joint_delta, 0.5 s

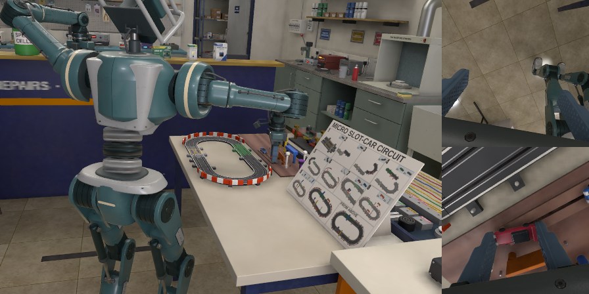R joints 76 69 -93 91 -96 74 -84, 450 -415 26, 0 0 -100, 96 29 0, 49. L joints 13 129 -9 107 128 -85 8, 327 445 320, 0 0 -100, 0 -100 0, 110. Torso joints 430. Base. Camera -1078 -675 581, 90 29 -33, 33 -94 6

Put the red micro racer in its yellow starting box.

R536460507625484554623489 L500500499501499501500500
